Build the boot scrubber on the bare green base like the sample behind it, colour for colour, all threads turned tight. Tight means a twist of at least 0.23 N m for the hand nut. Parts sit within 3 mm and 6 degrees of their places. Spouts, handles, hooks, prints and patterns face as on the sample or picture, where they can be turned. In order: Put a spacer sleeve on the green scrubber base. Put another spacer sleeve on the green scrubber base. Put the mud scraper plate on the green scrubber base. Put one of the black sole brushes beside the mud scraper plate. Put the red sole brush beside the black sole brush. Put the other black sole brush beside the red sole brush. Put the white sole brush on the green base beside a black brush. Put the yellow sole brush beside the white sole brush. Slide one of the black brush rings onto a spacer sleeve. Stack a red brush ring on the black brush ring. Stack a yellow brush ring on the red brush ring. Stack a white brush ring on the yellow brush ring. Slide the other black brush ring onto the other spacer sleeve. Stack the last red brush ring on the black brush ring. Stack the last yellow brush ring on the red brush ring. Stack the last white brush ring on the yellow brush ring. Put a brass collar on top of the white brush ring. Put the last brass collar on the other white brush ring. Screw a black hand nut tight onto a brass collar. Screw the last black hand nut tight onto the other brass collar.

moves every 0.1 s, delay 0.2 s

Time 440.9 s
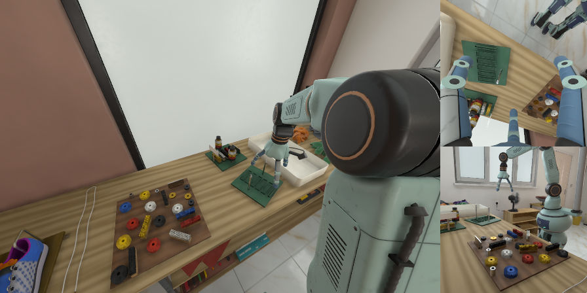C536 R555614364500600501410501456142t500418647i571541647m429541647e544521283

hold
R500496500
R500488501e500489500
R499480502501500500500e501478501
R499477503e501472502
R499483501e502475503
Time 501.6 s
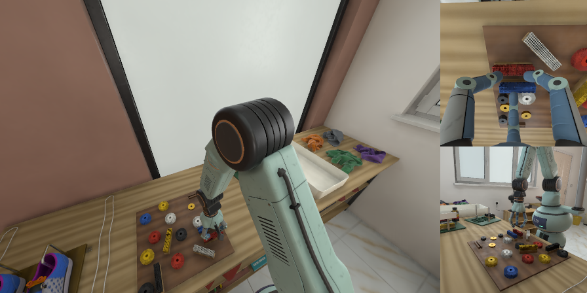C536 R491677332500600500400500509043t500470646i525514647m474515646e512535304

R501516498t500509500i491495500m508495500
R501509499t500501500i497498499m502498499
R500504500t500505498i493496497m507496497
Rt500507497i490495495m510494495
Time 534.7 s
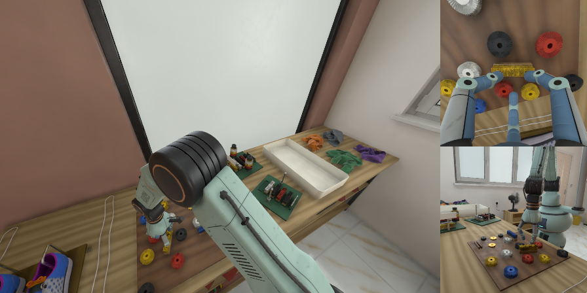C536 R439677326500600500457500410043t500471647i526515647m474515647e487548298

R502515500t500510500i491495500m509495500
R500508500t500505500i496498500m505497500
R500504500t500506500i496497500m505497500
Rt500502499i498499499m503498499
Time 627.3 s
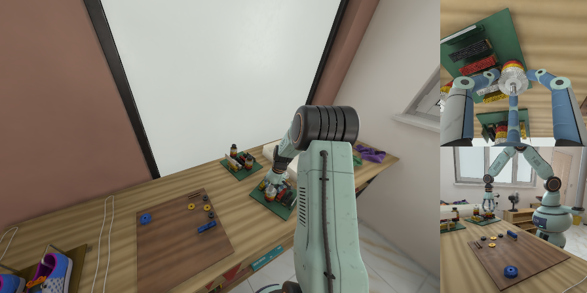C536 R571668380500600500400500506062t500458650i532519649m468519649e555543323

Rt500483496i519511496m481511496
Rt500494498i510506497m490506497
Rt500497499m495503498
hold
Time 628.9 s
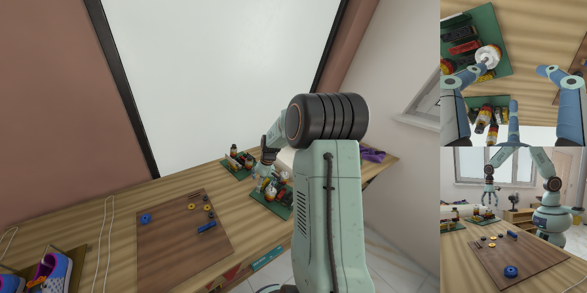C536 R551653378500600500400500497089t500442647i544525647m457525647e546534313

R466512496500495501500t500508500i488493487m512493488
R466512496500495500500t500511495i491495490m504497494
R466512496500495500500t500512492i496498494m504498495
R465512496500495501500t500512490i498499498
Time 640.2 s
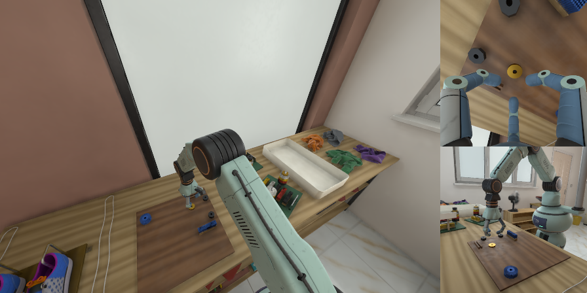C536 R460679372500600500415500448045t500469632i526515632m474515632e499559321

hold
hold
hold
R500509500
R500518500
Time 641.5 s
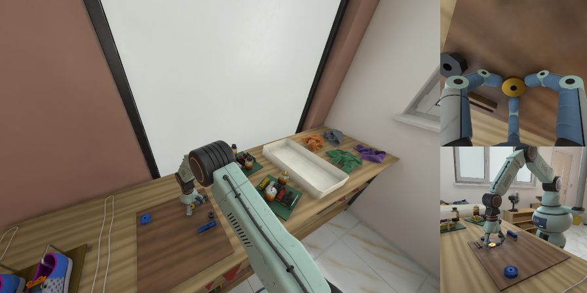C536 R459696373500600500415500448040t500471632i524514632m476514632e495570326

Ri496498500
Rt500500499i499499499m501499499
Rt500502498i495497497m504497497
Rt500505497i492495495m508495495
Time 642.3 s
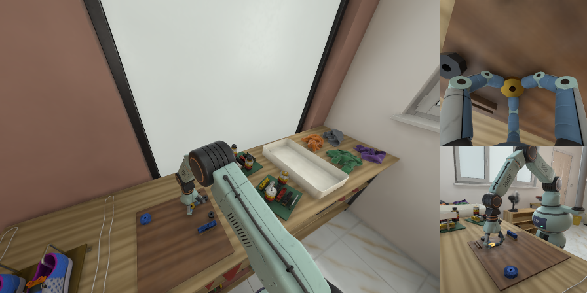C536 R459696372500600500415500448031t500475632i520511632m480512632e495570326

R536474502500506500500
R546476503500507500500
R550479504500508500500
R550483504499508500500
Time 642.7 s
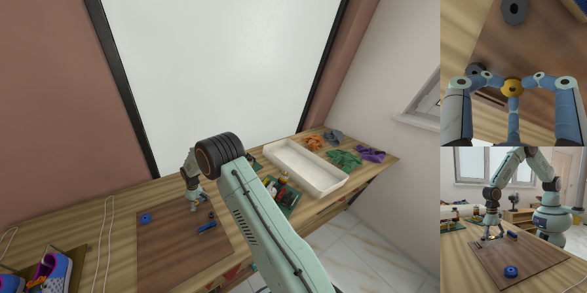C536 R468686373500600500412500452031t500475632i520511632m480512632e501561324

R551484504499508499500
R551485503500508499500
R550485503500508500500
R551484504500508500500
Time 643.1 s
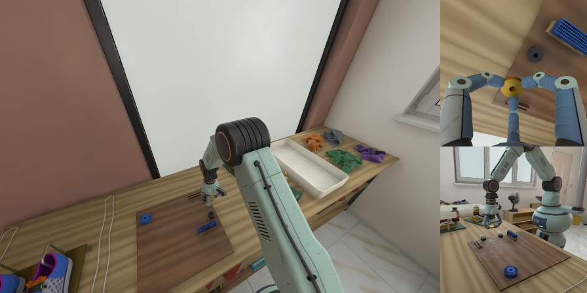C536 R490678375500600500407500463031t500475632i520511632m480512632e514551323

R552485504499508499500
R552485503499508499500
R551485504500508499500
R550485504500508499500
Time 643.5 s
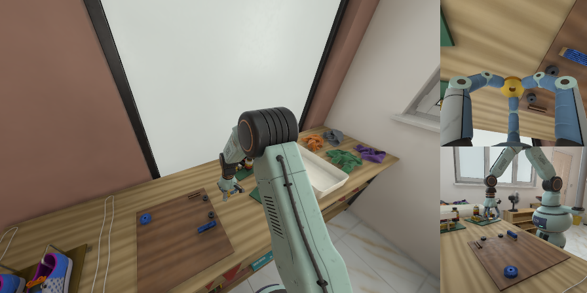C536 R512672376499600500403499475031t500475632i520511632m480512632e527544321

R551485504500508499500
R552485504500508500500
R550486504500508500500
R551486504500508499500
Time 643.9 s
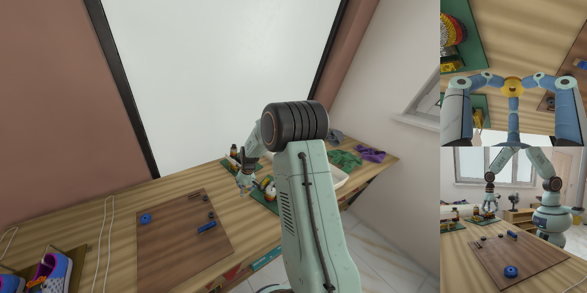C536 R535665378500600500401500487031t500475632i520511632m480512632e538539319

R551486504500508499500
R550489503500508499500
R545494503500507499500
R529505502500504500500
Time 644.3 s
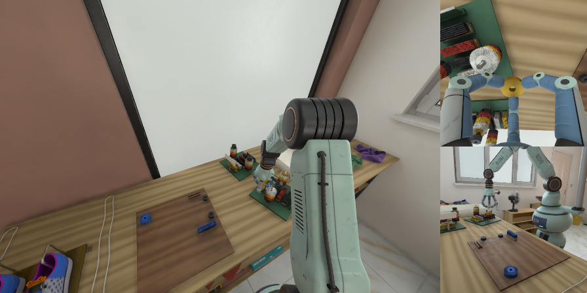C536 R557659379499600500400499499031t500475632i520511632m480512632e548537317

R512512501500502500500
R503510500
hold
R499500500500500499500
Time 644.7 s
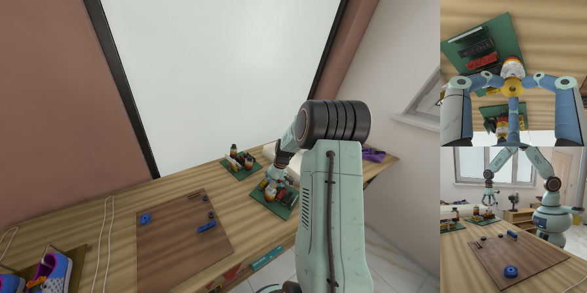C536 R571660380499600500400499506031t500475632i520511632m480512632e555539319

hold
hold
hold
R500501500i494495496m507495496
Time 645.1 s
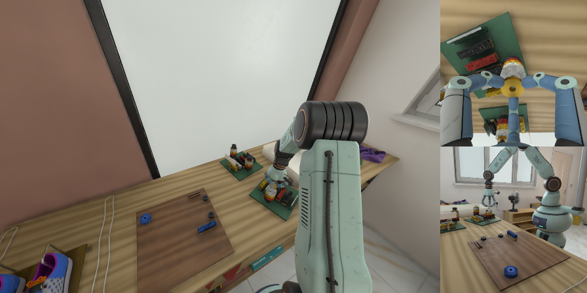C536 R571661380500600500400500507031t500475632i520511632m480512632e555540319

R500503500
R499506500
R499510500
R500515500
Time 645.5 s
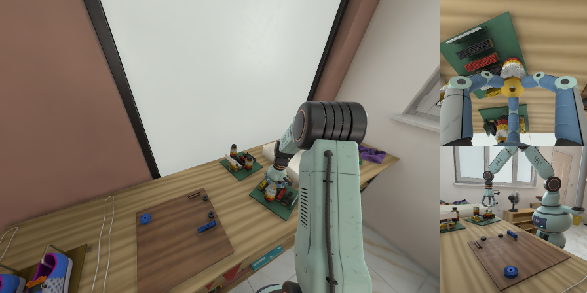C536 R571662380500600500400500507031t500475632i520511632m480511632e555540319

R500517499
R500510500
R500503500
hold
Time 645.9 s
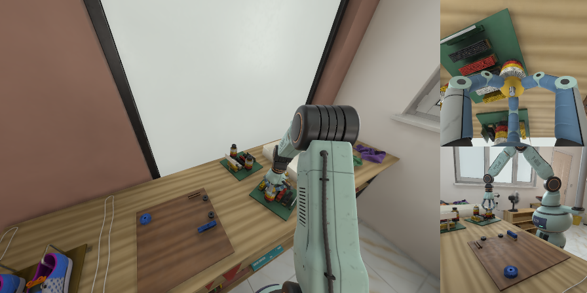C536 R570668380500600500400500506031t500475632i520511632m480511632e555543322

hold
Rt500503498i497498498m504497498
R500499500t500500501i499500500m501500500
R500498500t500498500i502501500m498501500
R500496500t500496500i503502500m496502500
R500489500t500495500i505503500m495503500
R497480499t500496500i505503500m495503500
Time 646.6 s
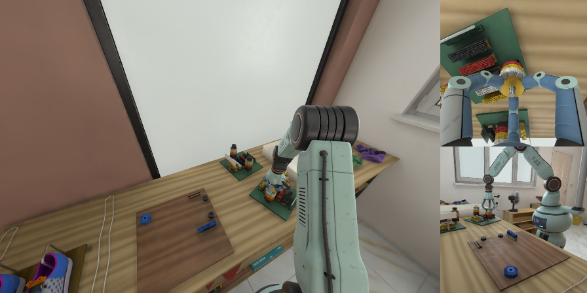C536 R570668380500600500400500507034t500474633i521512632m479512632e555543323

R485473496500501500500t500498500
R471473492500502500500t500502500i500500501m500500501
R459484490500502500500t500501500i496498499m503498499
R453498488499503500500t500502500i499499500m502499500
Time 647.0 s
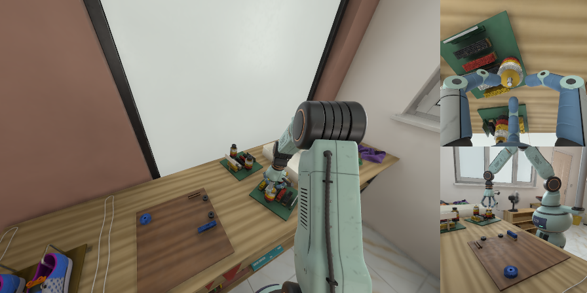C536 R568660379500600500400500507045t500469632i526515632m474515632e553539318

R451508487499503500500m501500500
R451512487500503501500
R451514487500503501500
R451515488500503500500
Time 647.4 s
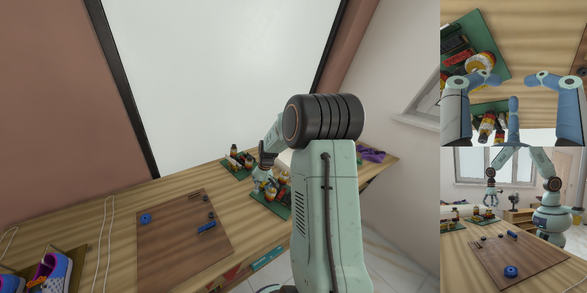C536 R549658374501600500401501511041t500471632i524514632m476514632e544534313

R452516488500503500500
R453516488500503501500
R452516487500503501500
R451515487500503501500
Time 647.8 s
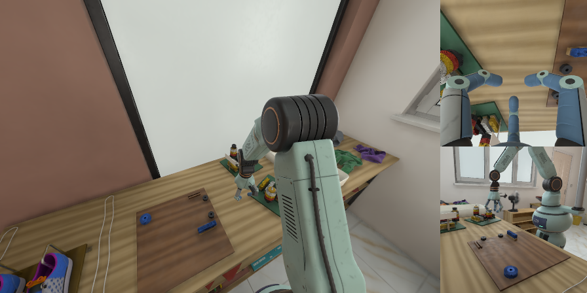C536 R527664369501600500401501516041t500471632i525514632m476514632e534536314

R452515488500503500500
R453516488500502500500
R455517488500502501500
R460517489500503501500
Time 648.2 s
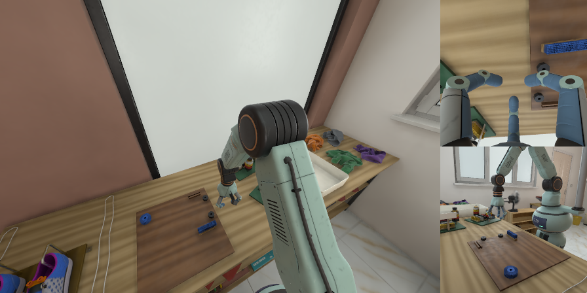C536 R506671364501600500402501521041t500471632i525514632m476514632e523539315

R472516493
R486514497
R496509499
hold
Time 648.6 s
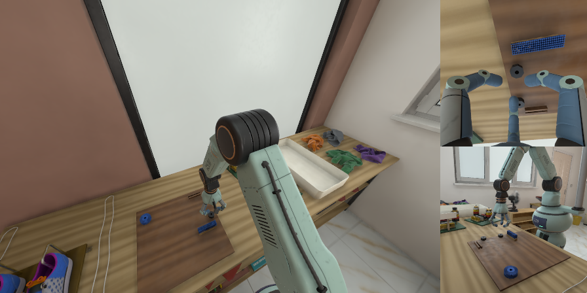C536 R489678359501600500403501524041t500471632i525514632m476514632e513545317

hold
hold
hold
R500508500
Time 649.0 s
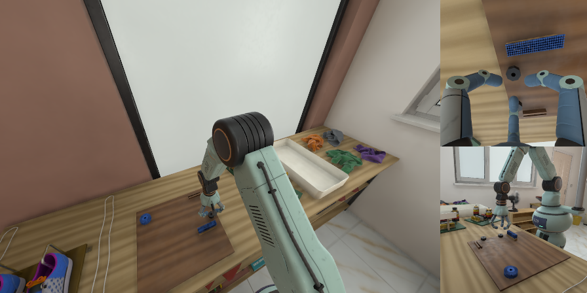C536 R488681359500600500403500524041t500471632i525514632m476514632e512546318

R500517500
R501523500
R501525500t500501500
R500522500t500503499i496499499m503498499
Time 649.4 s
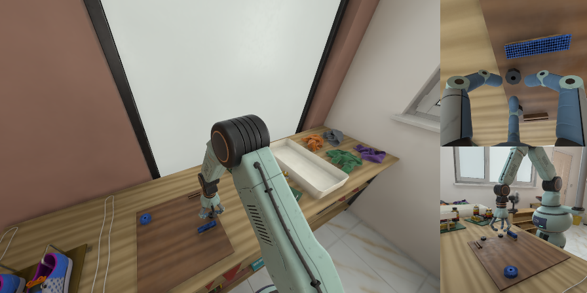C536 R488685359500600500403500524041t500471632i525514632m476514632e511548319

R500516500t500505500i496498500m504498500
R500509500m504498500
R500503500t500503501i497498501m503498501
R500501500t500503500i496498500m504497500
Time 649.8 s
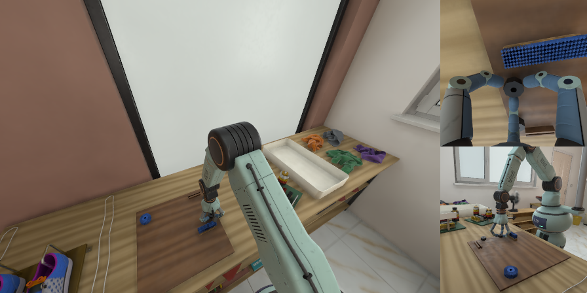C536 R488694359500600500403500524035t500475632i522513632m478513632e508555324

Rt500503500i496498500m504497500
Rt500500499i498499499m502499499
Rt500503498i495497497m505497497
R501499500t500506496i491495494m509495494
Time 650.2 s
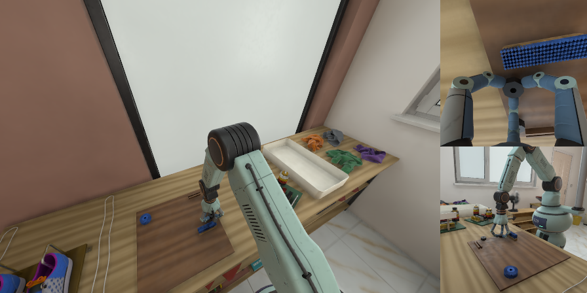C536 R488694359500600500403500524030t500477633i520511633m481511633e508555324

R502490501t500507496i490494493m510494493
R507481503500499500500i491495494
R520476509500497500500
R533475515500496500500i491495495
R541478520500495500500
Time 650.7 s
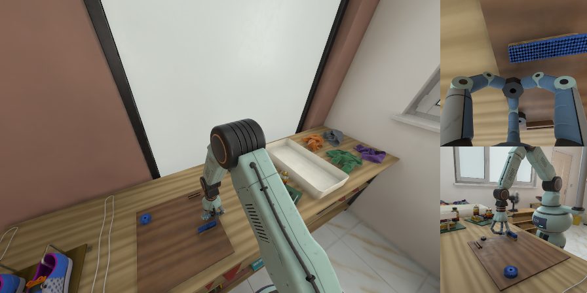C536 R491689360500600500403500522028t500478632i519511631m481511632e510552323

R544482521500494500500
R545485521500494500500
R546485522500494500500
R546486522500494499500
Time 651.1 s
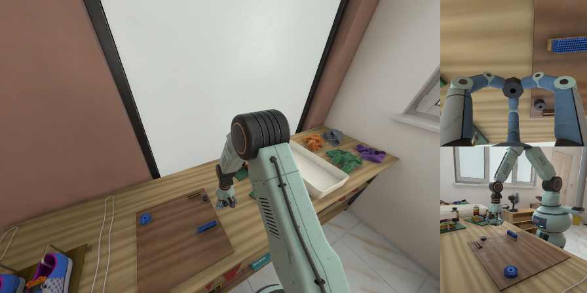C536 R509680368499600500401499514028t500478632i519511632m481511632e522546322

R547487522500493499500
R547487522500493500500
R547487522500494500500
R547487522500494499500
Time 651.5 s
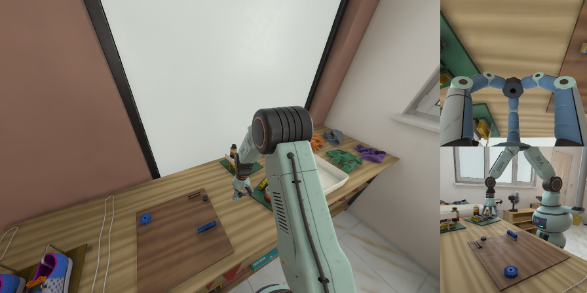C536 R529674378500600500400500504028t500478631i519511632m481511632e533544323

R546487522500494499500
R546487521500494500500
R547487522500494500500
R547487522500494500500
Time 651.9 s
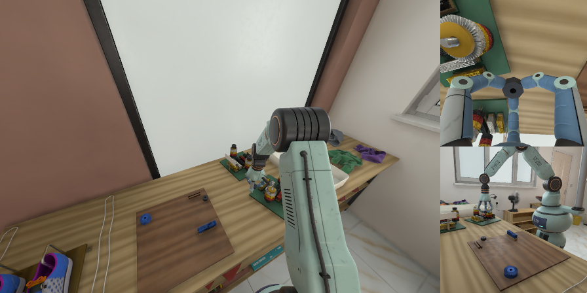C536 R550668387500600500400500495028t500478631i519511632m481511632e544545325

R546487521500494499500
R545487521501494499500
R545487522501494500500
R548488523500493500500
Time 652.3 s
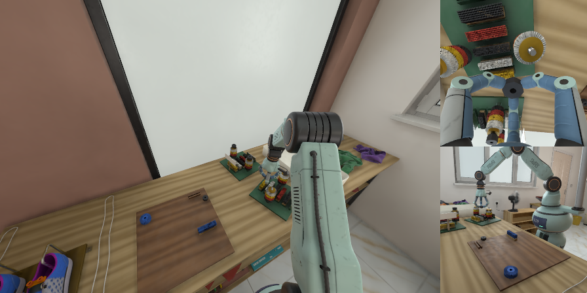C536 R570662397500600499401500486028t500478631i519511632m481511632e554549328

R547490522500493500500
R545492521501494499500
R540496518501495499500
R526505512
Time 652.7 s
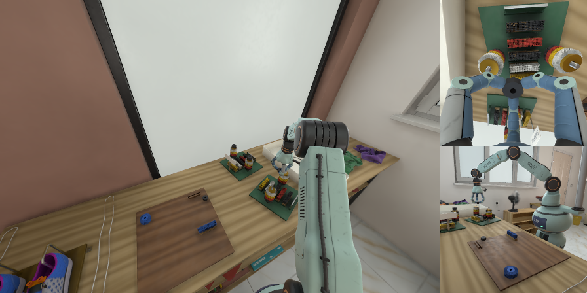C536 R590657406499600500403499476028t500478631i519511632m481511632e564556332

R510513505500499500500
R502510502
hold
Ri491494494
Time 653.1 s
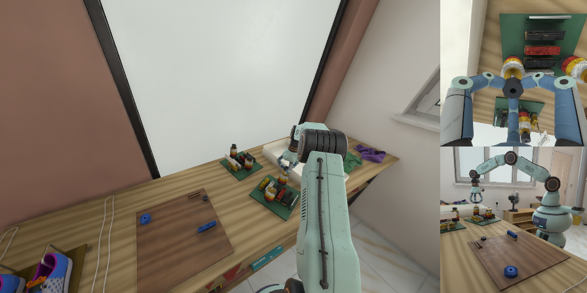C536 R600659411500600500404499472028t500478631i519511632m481511632e571565335

hold
hold
R499501499
R499503499
R499504500
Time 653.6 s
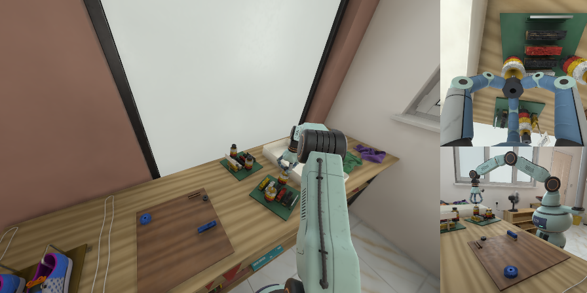C536 R600660411500600500404500472028t500477632i519510631m481511632e571566336

R500505500
R500506500
R500506500
R500504500
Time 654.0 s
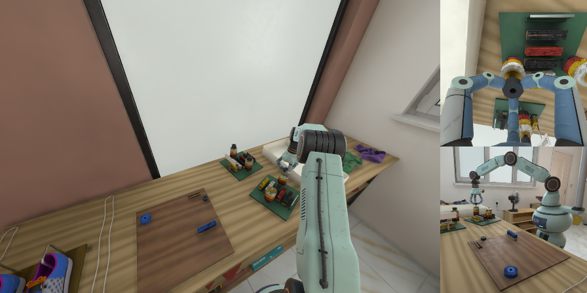C536 R600662410500600500404500472028t500477632i519510631m481511632e571566336

hold
hold
R500501500500512500500t500511494i485490489m515491489
R500501500500533500500t500517490i478486482m522487482
R500501500500547499500m523487481
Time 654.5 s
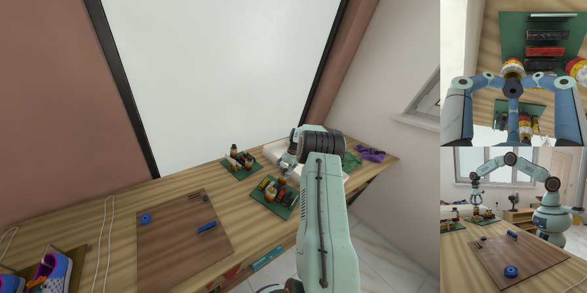C536 R600663411500600500404500472028t500477631i519510631m481511631e571567336

R500500500500553499500
R500500499500553500500t500517489
R500501499500552500500
R500501499499553500500
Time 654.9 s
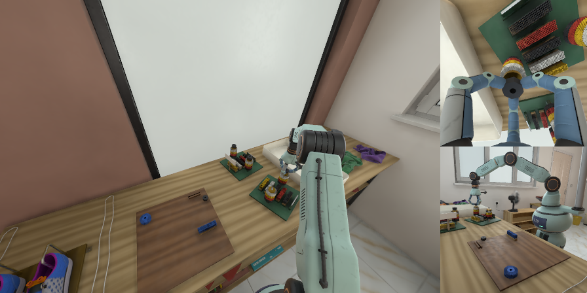C536 R600663411501600500406500533027t500478632i519510631m481511631e571566336

R500501499499554500500
R500501499500552500500
R499500499500553499500
R499501499500553499500
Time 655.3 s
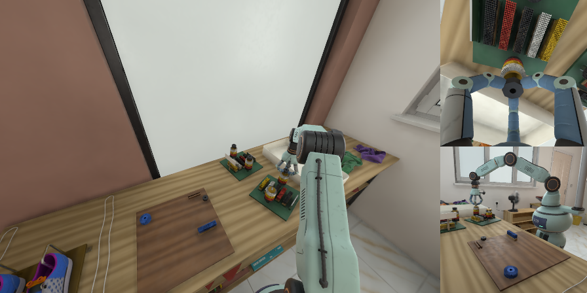C536 R600663411500600500457500590027t500478632i519510631m481511631e571567336

R499501499500552500500
R499501499500553500500
R499501499499554500500
R498501499499553500500
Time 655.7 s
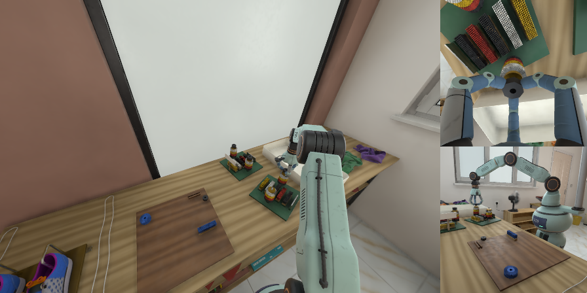C536 R600663411500600501534499594027t500478632i519511631m481511632e571567336

R498501499500552500500
R498501499500552499500
R498500499499553499500
R498501500499553500500
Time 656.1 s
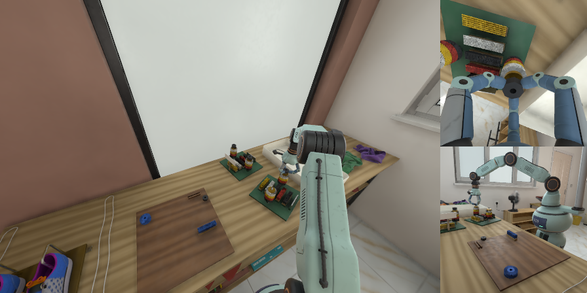C536 R600663411500600501591500541027t500478632i519511631m481511632e571567336

R498501500500554500500
R498501500500553500500
R498501500499552500500
R498501500499553500500
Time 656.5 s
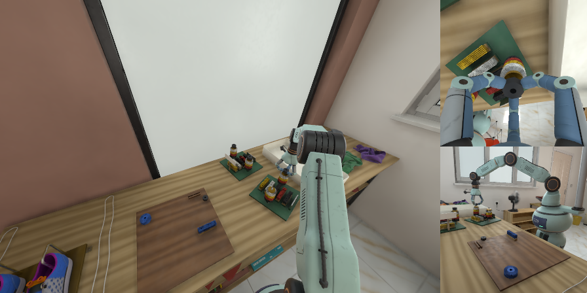C536 R600663411500600500593500463027t500478632i519511631m482511632e571567336

R498501501500553499500
R499501501500553499500
R499501501499552500500
R499501501499541500500
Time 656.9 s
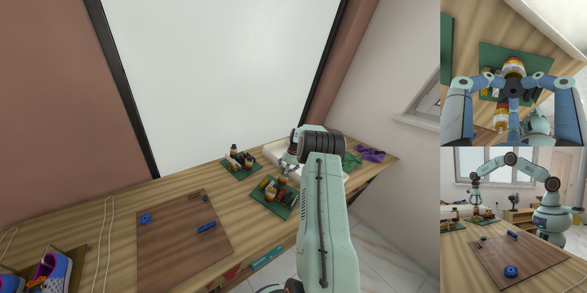C536 R600663411500600500539500408027t500478631i519511631m482511632e571566336

R499500501500519500500
hold
hold
R499500501500501500500t500513492i482489487m518488486
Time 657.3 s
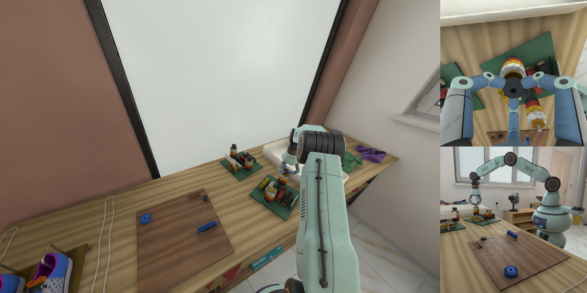C536 R600663410500600500484500401027t500478631i519510631m482511632e571567336

Rt500505497i493496496m507496496
R500501500500499500500t500499500i501500500m499500500
R500501500500493500500t500497500i503501500m497502500
R500500500500474501500t500495500i504502500m496502500
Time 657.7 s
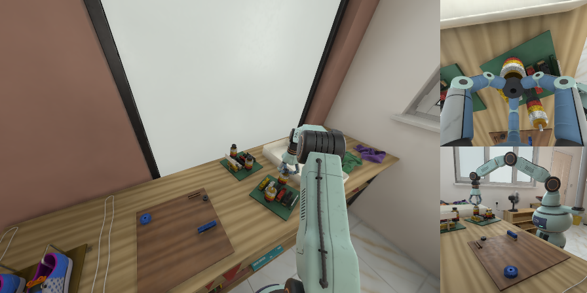C536 R600663411500600500482500402027t500478632i519510632m482511632e571567336

R500500500500455501500m497502500
R501500500500447500500t500498500
R500500500500445500500
R500500500500444501500t500500501i501501501m499500501
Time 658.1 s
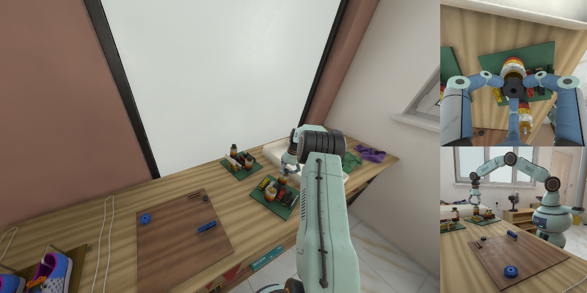C536 R600663410500600500519500402036t500473631i523512632m478513632e571567336

R500500500500446501500
R500500500500444501500
R500500500501445501500m499500500
R500500500501446501500
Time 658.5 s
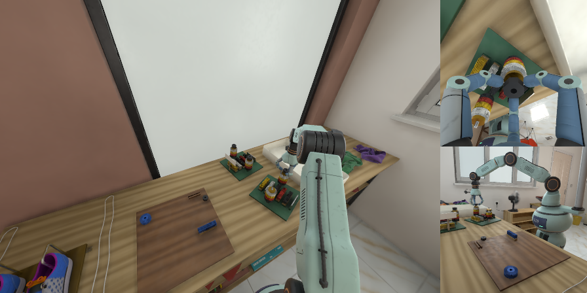C536 R600663410500600500585500448038t500473632i524513632m477513633e571567336

R500500500500445500500
R500500500500444500500
R500500500500444501500
R500500500500444501500
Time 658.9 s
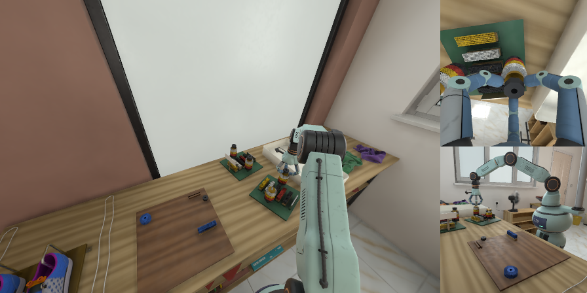C536 R600663410500600500596500527038t500473632i524513633m476513633e571567336

R500500500500444500500
R500500500500444500500
R500500500500445501500
R500500500500446501500
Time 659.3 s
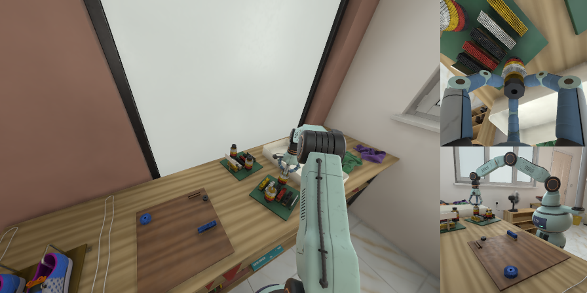C536 R600663410500600500544500590038t500473632i524513633m476513633e571567336

R500500500500445501500
R500500500500445500500
R500500500500445500500
R500500500500444501500
